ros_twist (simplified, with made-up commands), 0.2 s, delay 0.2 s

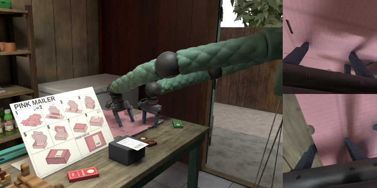R 765 258 17, 7 -1 -100, 100 -7 7, 72. L 884 324 18, -47 3 -88, -6 -100 0, 100. Base. Camera 24 1490 538, 53 -81 -23, -83 -55 2

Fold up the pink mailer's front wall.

right_twist: {linear: {x: 0.018, y: 0.000, z: 0.021}, angular: {x: 0.00, y: 0.00, z: 0.00}}
right_gripper: {position: 0.072}
left_twist: {linear: {x: 0.000, y: 0.000, z: 0.000}, angular: {x: 0.00, y: 0.00, z: 0.00}}
left_gripper: {position: 0.100}
cmd_vel: {linear: {x: 0.000, y: 0.000}, angular: {z: 0.00}}
